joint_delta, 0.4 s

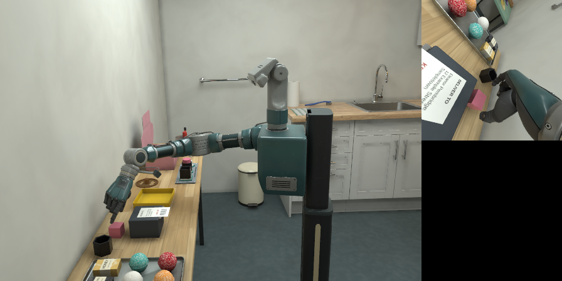R joints 80 7 -79 67 88 -54 -47, 624 183 909, 35 4 -94, -11 99 0, 49, tips 15 3 125, 15 90 125, 6 44 74, -10 40 66, -21 39 59. Torso joints 629. Base. Camera 8 1229 1501, 22 -94 -27, -97 -22 -4

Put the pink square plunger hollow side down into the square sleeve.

R489500498497494509495497t500503500i501497500m500500500r500500499l499500500 B500500500
